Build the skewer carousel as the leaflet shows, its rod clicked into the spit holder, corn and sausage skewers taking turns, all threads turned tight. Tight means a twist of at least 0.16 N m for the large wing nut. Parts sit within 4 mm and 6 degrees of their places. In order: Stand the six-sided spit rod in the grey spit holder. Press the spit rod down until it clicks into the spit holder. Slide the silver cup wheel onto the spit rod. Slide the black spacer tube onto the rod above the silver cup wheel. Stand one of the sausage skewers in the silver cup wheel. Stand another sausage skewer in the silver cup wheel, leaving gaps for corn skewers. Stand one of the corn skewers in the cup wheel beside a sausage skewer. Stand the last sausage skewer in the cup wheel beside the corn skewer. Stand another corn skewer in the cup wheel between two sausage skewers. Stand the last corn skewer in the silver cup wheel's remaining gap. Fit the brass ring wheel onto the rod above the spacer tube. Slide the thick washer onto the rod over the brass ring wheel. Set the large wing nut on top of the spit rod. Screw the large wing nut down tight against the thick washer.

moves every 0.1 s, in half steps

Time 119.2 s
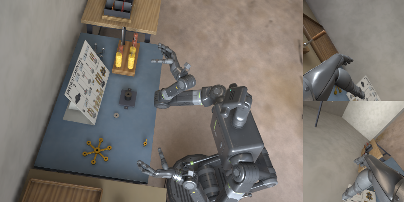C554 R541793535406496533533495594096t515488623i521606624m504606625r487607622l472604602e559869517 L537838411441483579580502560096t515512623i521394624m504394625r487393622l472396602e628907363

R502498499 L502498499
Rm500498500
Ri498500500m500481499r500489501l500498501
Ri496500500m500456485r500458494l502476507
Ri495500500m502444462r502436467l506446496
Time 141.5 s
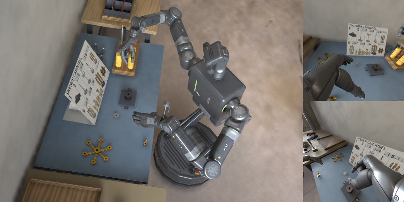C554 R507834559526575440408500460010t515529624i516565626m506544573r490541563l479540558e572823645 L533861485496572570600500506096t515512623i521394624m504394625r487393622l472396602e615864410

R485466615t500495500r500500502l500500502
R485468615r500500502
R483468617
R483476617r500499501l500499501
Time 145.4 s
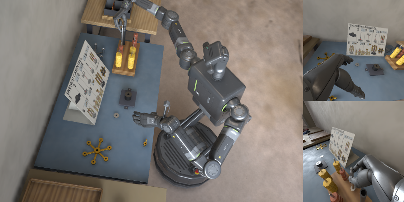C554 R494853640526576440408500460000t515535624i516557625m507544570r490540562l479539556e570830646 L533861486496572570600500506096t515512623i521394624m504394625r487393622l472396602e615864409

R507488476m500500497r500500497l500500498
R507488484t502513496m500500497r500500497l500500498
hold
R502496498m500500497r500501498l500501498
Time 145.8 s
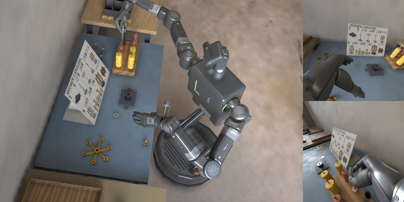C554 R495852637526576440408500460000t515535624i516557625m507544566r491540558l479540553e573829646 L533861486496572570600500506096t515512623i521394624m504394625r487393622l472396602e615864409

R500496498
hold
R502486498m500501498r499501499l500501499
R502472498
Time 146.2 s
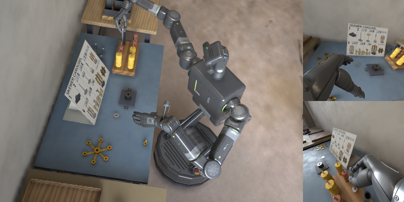C554 R495851637526576440408500460001t515535624i516557625m507545564r490541557l478541552e573829646 L533861486496572570600500506096t515512623i521394624m504394625r487393622l472396602e615864409

R502446498
R502418498m500500499r500501499
R502400498
R502396498
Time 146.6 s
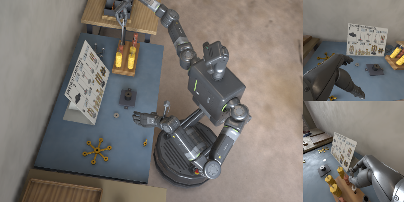C554 R495835637526576440408500460001t515535624i516557625m507545563r490542556l478541551e569826645 L533861486496572570600500506096t515512623i521394624m504394625r487393622l472396602e615864409

R502400496
R505402488
R507404476e471458483
R512412462
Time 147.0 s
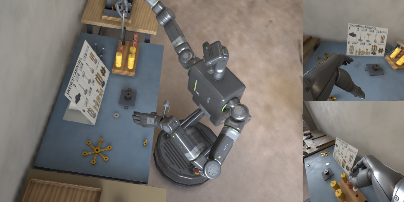C554 R495817634526576440408501460001t515535624i516557625m507545563r490542556l478541551e562821641 L533861486496572570600500506096t515512623i521394624m504394625r487393622l472396602e615864409

R514424449
R519436433
R522452419498500500500
R524470405e527520513
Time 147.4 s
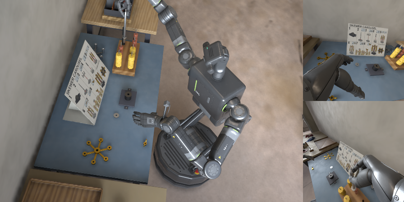C554 R498807623526576440408500460001t515535624i516557625m507545563r490542556l478541551e564818642 L533861485496572570600500506096t515512623i521394624m504394625r487393622l472396602e615864409

R525486395e533520516
R527502389e537518516
R527514387t503513496i502488496r500501500
R527528387
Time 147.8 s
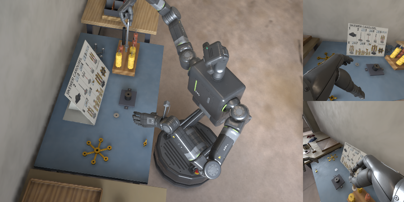C554 R503808599527576440408501460001t515536624i516557626m507545563r490543556l478541551e571821645 L533861485496572570600500506096t515512623i521394624m504394625r487393622l472396602e615864409

R525538391
R525550395
R525556399
R520560401
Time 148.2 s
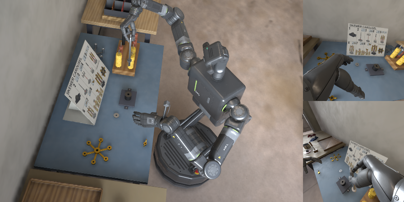C554 R507818579527575440408501460000t515536624i516558626m507545563r490543556l478541551e576823646 L533861485496572570600500506096t515512623i521394624m504394625r487393622l472396602e615864409

R518560403
R514560405
R510554406
R506548412
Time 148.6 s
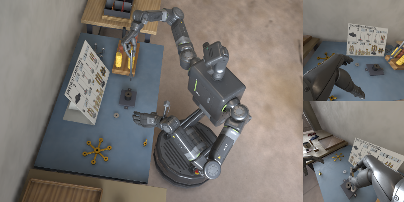C554 R510830561527575440408501460000t515536624i516558626m507545563r490543556l478541551e576823646 L533861485496572570600500506096t515512623i521394624m504394625r487393622l472396602e615864409

R504540420
R501530432
R499522442
R498514454
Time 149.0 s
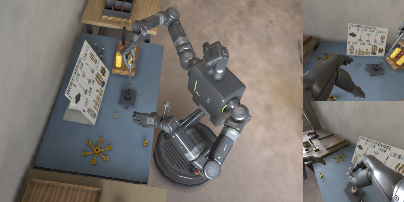C554 R509836548527575440408500460000t515536624i516558626m507545563r490543556l478541551e569823644 L533861485496572570600500506096t515512623i521394624m504394625r487393622l472396602e615864409

R500510466
R501506476
R501502486
hold
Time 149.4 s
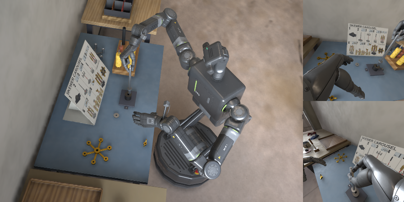C554 R509838543527575440408500460000t515536624i516558626m507545563r490543556l478541551e565823643 L533861485496572570600500506096t515512623i521394624m504394625r487393622l472396602e615864409

R502496498
hold
hold
hold
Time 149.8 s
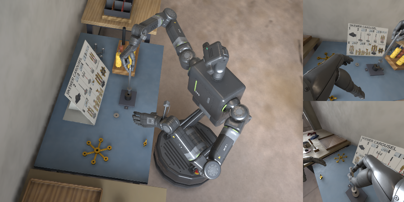C554 R509838543526575440408500460000t515536624i516558626m507545563r490543556l478541551e564823643 L533861485496572570600500506096t515512623i521394624m504394625r487393622l472396602e615864410

hold
hold
hold
R502498500
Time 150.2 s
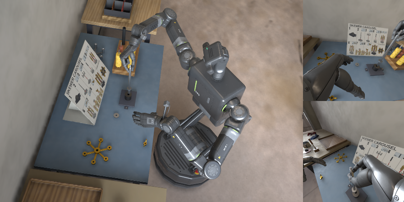C554 R509838543526575440408500460000t515536624i516558626m507545563r490543556l478541551e564823643 L533861485496572570600500506096t515512623i521394624m504394625r487393622l472396602e615864409

R502500502
R502504504
R502506504
R502506504
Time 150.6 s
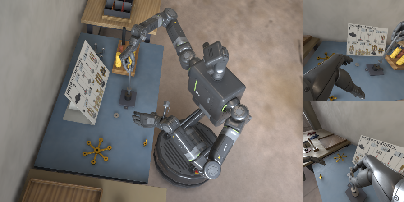C554 R509839544527575440408500460000t515536624i516558626m507545563r490543556l478541551e565823643 L533861485496572570600500506096t515512623i521394624m504394625r487393622l472396602e615864409

R502506504
R502508504
R502508504
R504508502
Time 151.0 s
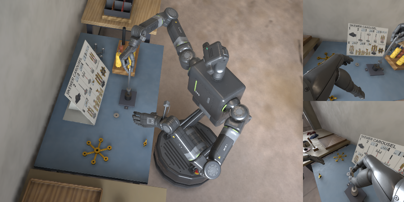C554 R508842545526575440408500460000t515536624i516558626m507545563r490543556l478541551e567823644 L533861485496572570600500506096t515512623i521394624m504394625r487393622l472396602e615864409

R504508500
R504508498
R502510498
R502510498
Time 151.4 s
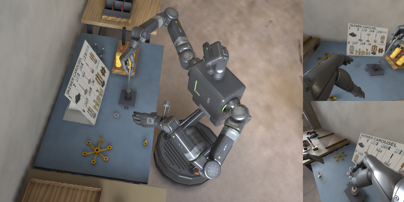C554 R509844545527575440408500460000t515536624i516558626m507545563r490543556l478541551e567822644 L533861485496572570600500506096t515512623i521394624m504394625r487393622l472396602e615864409

R502508498
R504508498
R504508498t504512496i502487495
R504508498
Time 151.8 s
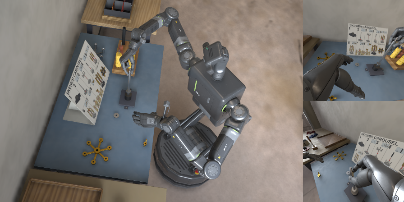C554 R509847545526575440408500460001t516536624i516558626m507545563r490543556l478541551e568822644 L533861485496572570600500506096t515512623i521394624m504394625r487393622l472396602e615864409

R502508496
R504508496
R504508496
R504508496
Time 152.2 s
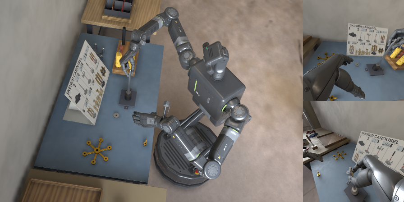C554 R509849544526575440408500460001t516536624i516557625m507545563r490543556l478541551e568822644 L533861485496572570600500506096t515512623i521394624m504394625r487393622l472396602e615864409

R502508496
R504510498
R504508498
hold
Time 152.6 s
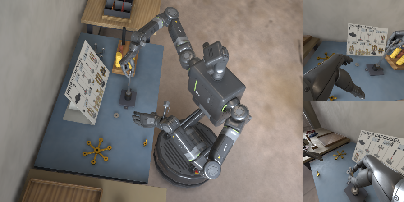C554 R509851544526575440408500460001t517535624i516557625m507545563r490543556l478541551e568822644 L533861485496572570600500506096t515512623i521394624m504394625r487393622l472396602e615864409

hold
Rt501513496
hold
R502500498t501511497i502490497
R502502498t501504499i501496499
Rt501500500i500501500
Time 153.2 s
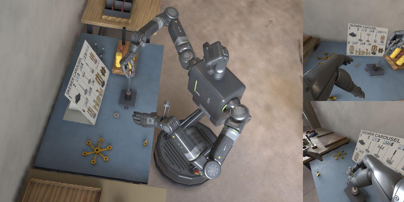C554 R509851543526575440408500460001t517535624i516557626m507545563r490543556l478541551e568822644 L533861485496572570600500506096t515512623i521394624m504394625r487393622l472396602e615864410

Rt500499500
R502500500t499498500i499502500
R500496508500504500500t499498500i499502500 L502492500
R495492518500510500500t499495500i499505500m500500501 L500484504
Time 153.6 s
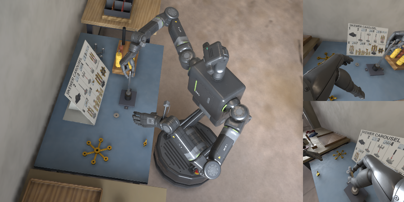C554 R509852544526575440408500461005t517533625i516560626m507545563r490543556l478541551e568822644 L533861485496572570600500506096t515512623i521394624m504394625r487393622l472396602e615864410

R490486538500520500500t499493500i499507500m500500502r500500503l500499504 L493474516
R488484555498528500500m500499507r500500504l500499503 L485466529500502502500
R493484572498534500500t499497500i500504500m500499504r500499504l501498506 L474466551498504504500
R504486582496536500500m499499507r500496505 L463470570498504504500
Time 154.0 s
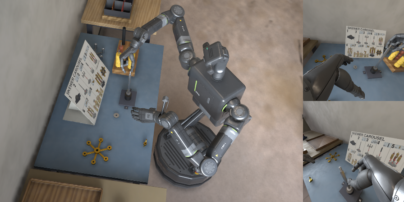C554 R506849554516575435403500477014t516527625i515567626m507544568r490543560l478540555e578817646 L530856491496572569600501505096t515512623i521394624m504394625r487393622l472396602e608861413

R522490591498538502500m499500505r500497504l501499504 L452476588498506506500
R538494598498538500500m500500505r500498503l500500502 L446482596498506506500
R551498602498536500500r500500502l500500502 L446484598496508508500
R557500605498536500500m500500502r500500502e645526486 L448486594496508510500
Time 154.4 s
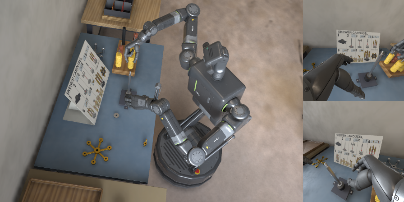C554 R510848570501574432400500499014t516526625i515568626m506544573r490540564l479539559e604814646 L521853507497573568600504501096t515512623i521394624m504394625r487393622l472396602e594857425

R552502588498530500500e619550485 L461488572496508510500
R539502566498522500500r500501501e578584493 L474492547496508510500
R530502547500516500500e538632502 L481496529498510510500
R526500543500514500500e506676500 L483496525498510510500e485480515
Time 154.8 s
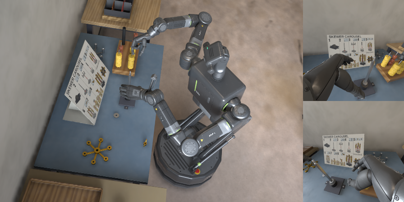C554 R519849587486572432402500519014t515526625i515568626m506543574r490540566l479539560e622830644 L513851520496575566599511494096t515512623i521394624m504394625r487393622l472396602e587854434

R522500543500516498500e480686491 L485496527495514512500e486468509
R520500539500514498500e463668480 L485494527491520518500e486458507
R515500527500510498500e463612480 L485494527489526524500e488456507
Re478552489 L485494523487528525500e490452508
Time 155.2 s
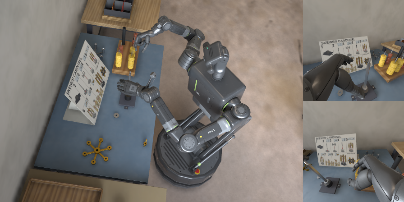C554 R523850595480571433404500529014t515526625i515568626m506543574r490540566l479539560e618861641 L510850526496578562596521480096t515512623i521394624m504394625r487393622l472396602e584847436

L487494521487530525500e490450508
R500496498502500500500 L489494522487530525500e489452512
L489494524487530527500e489458516
L487494523487530527500e487464521
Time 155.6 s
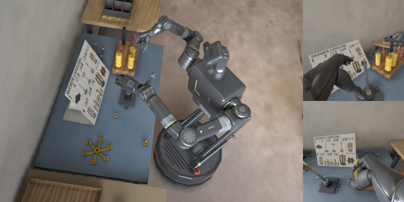C554 R523850596480572433404500529014t515526625i515568626m506543574r490540566l479539560e616863641 L508850530495582557587532462096t515512623i521394624m504394625r487393622l472396602e583838438

R502498498 L487494523487530527500e487470525
L487496521489530526500e487478529
L489494524487530525500e486482533
L489496524487530527500e486486535
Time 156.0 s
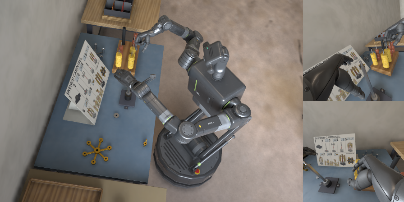C554 R523850596480572433404500529014t515526625i515568626m506543574r490540566l479539560e617863641 L504849536490586550567543440096t515512623i521394624m504394625r487393622l472396602e580833443

L491496524487530527500e486490537
L491496522489530526500e486492539
L495500524489528524500e488494540
L501506528489522520500e490494536
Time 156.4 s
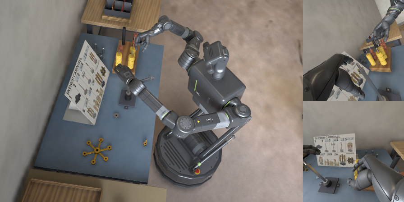C554 R523850596480572433404500529014t515526625i515568626m506543574r490540566l479539560e617863641 L502849540485588545546547425096t515512623i521394624m504394625r487393622l472396602e578831450

L513514533491516516500e493490524
L522522535496512510500e495490514
L528526535498508506500e498492508
L529526533e500496506
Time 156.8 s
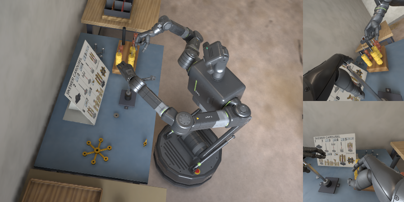C554 R523850596480572433404500529014t515526625i515568626m506543574r490540566l479539560e617863641 L505852547482588543536547419096t515512623i521394624m504394625r487393622l472396602e577829453

L523528525
L512530511
L504532500
L500528498
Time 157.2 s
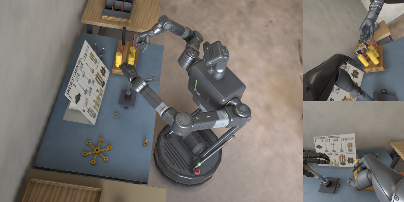C554 R524850596480572433404500529014t515526625i515568626m506543574r490540566l479539560e617863641 L508859551482588543535547419096t515512623i521394624m504394625r487393622l472396602e577831453

L500526500
L498532502
L498538502
L498542502
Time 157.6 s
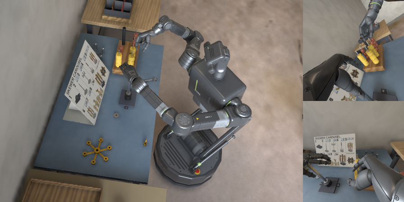C554 R524849596480572433404500529014t515526625i515568626m506543574r490540566l479539560e617863641 L508860551481588543535547419096t515512623i521394624m504394625r487393622l472396602e576832454

L498542500
hold
hold
hold
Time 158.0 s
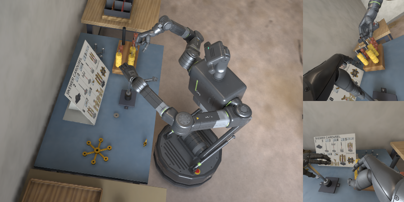C554 R524849596480572433404500529014t515526625i515568626m506543574r490540566l479539560e616863641 L508860551481589542535546418096t515512623i521394624m504394625r487393622l472396602e576832454

hold
hold
R492498496
hold
hold
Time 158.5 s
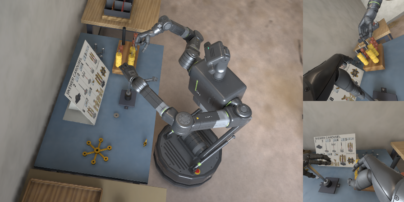C554 R523849595480572433404500529014t515526625i515568626m506543574r490540566l479539560e616862641 L508860551480589541535546418096t515512623i521394624m504394625r487393622l472396602e576832454

hold
L500530500
L500518500
L500498498e500500496
R496498498t500498500i500502500 L500480496
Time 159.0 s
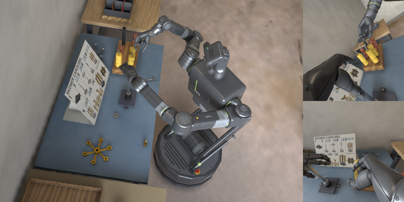C554 R523850596480572433404500529014t515526625i515568626m506543574r490540566l479539560e616862641 L508860551482589541535545418096t515512623i521394624m504394625r487393622l472396602e576831454

R486494503504498500500t500492500i500507500 L498470492506496496500
R471486511508498500500t500490500i500509500 L495466486508492492500
R445478524512496499500 L485464473511484486500
R418472536518496497500e416444532 L476458463511476480500
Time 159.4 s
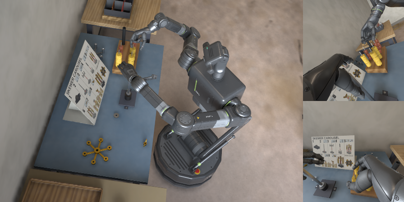C554 R515847599482576437404499527028t515517625i515576626m506544574r490540566l479539560e610858644 L506853548484588545544547423096t515512623i521394624m504394625r487393622l472396602e577828452

R400468544522496495500 L476456449513472477500
R396468545522496495500 L483460435513470475500
R396472545522496495500e397448509 L494468418513470475500
R400480544522496497500e400458500 L504472406513470475500
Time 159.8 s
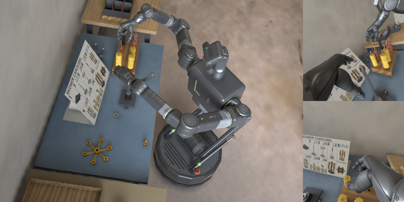C554 R498842608486584447403500524029t515517625i515577626m506544574r490540566l479539560e590846648 L503847537489587549563544436096t515512623i521394624m504394625r487393622l472396602e580821445

R406500542524496497500 L511482396513472475500e543462430
R412522540524496497500 L517486389513472475500e547466428
R420548536524496497500 L519488385511472474500
R426568535524496497500 L521490385511470474500
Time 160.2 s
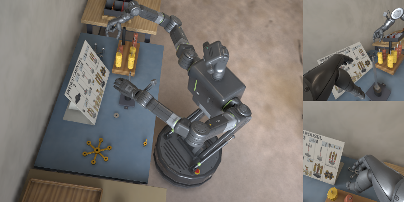C554 R478848617491592461402499520029t515517625i515577626m506544574r490540566l479539560e576840647 L506843514494583555583535457096t515512623i521394624m504394625r487393622l472396602e590814430

R430582533524496497500 L521490387513472475500
R433590531522496497500 L521496393513472475500e557480444
R435592531522496497500 L518506405513472475500
R435594531524496497500 L513520423511470474500
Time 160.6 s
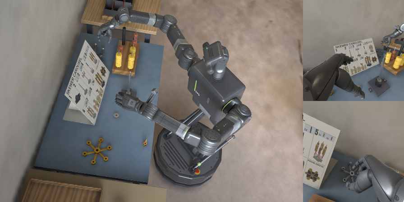C554 R466863623495596473401499517029t515517625i515577626m506544574r490540566l479539560e568838645 L510843496496579561593525474096t515512623i521394624m504394625r487393622l472396602e601810418

R435594531524496497500 L510538444511470474500
R435594531524496497500 L508554464511472474500
R437592531522496497500 L505566480513472475500
R443582527522496497500 L504568492511474478500e493482514
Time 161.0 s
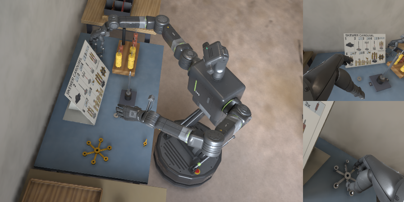C554 R451884630499599490401500513029t515517625i515577626m506544574r490540566l479539560e556835640 L511854488496574567600507498096t515512623i521394624m504394625r487393622l472396602e605808416

R457562522516498499500 L504554498509480484500e489482518
R473540515512500501500 L504534500504488490500
R490518510506500500500 L504518498502494494500
R498504502
